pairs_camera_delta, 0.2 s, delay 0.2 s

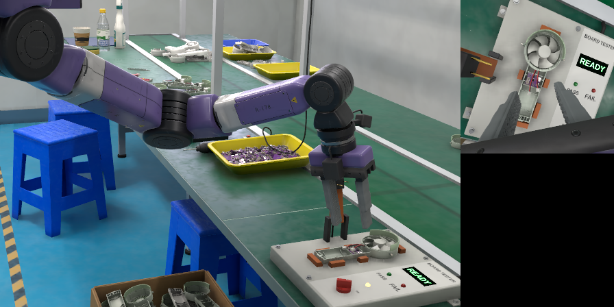R 230 125 1282, 21 93 31, 80 2 -60, 52. Camera 623, 4 -95 -31

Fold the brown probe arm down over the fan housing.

position x=+4 y=-17 z=-7 rotation rx=-9.4 ry=-14.8 rz=+0.1
